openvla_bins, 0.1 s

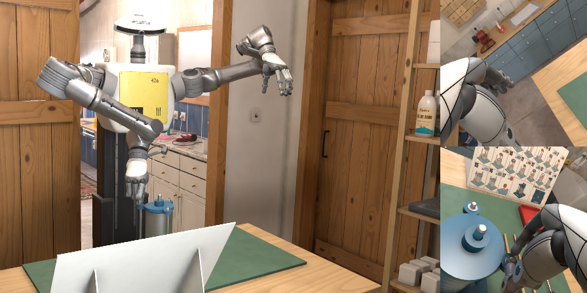R -260 187 1526, -3 99 17, 2 17 -99, 6, tips 17 35 122, 19 65 123, 7 48 68, -11 46 61. L 198 -209 1769, -4 99 16, -56 -16 81, 104, tips 9 10 133, 25 -112 135, 7 -113 135, -11 -113 131. Base. Camera 626, 4 -99 -16

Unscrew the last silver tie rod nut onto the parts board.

128 128 128 126 168 135 23 128 128 128 128 128 128 128 128 128 128 128 128 128 128 128 128 128 128 255 128 128 128 128 128 128 128 128 128 128 128 128 128 128 128
